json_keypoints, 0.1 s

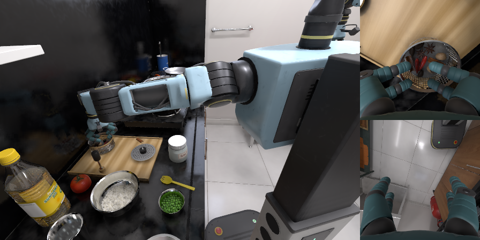R 332 -401 337, 0 0 -100, 0 100 0, 112, tips 19 -66 131, 19 66 131, -19 66 131, -19 -66 131. L 387 648 50, 0 0 -100, -30 95 0, 28, tips 19 22 109, 19 -22 109, -19 -22 109, -19 22 109. Base. Camera -300 404 535, 83 -16 -54, -22 -97 -5
{"right": {"points": [331.9, -401.2, 457.2, 331.6, -467.0, 337.1, 331.6, -335.3, 337.2], "thumb": [18.6, -65.8, 131.2], "index": [18.6, 65.7, 131.2], "middle": [-18.6, 65.7, 131.2], "ring": [-18.6, -65.7, 131.2]}, "left": {"points": [387.4, 647.9, 170.1, 380.3, 670.5, 50.1, 394.6, 625.0, 50.1], "thumb": [18.6, 22.0, 109.5], "index": [18.6, -22.0, 108.8], "middle": [-18.6, -22.0, 109.1], "ring": [-18.6, 21.9, 109.4]}, "base": [0.0, 0.0, 0.000]}

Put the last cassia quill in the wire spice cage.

{"right": {"points": [331.9, -401.1, 457.2, 331.8, -466.8, 337.1, 331.7, -335.1, 337.2]}, "left": {"points": [386.8, 639.9, 181.6, 378.9, 662.8, 61.6, 393.2, 616.8, 61.6], "thumb": [18.5, 22.2, 108.8], "index": [18.6, -22.9, 109.0], "middle": [-18.6, -21.5, 109.1], "ring": [-18.6, 22.0, 109.3]}, "base": [-0.1, 0.1, 0.000]}
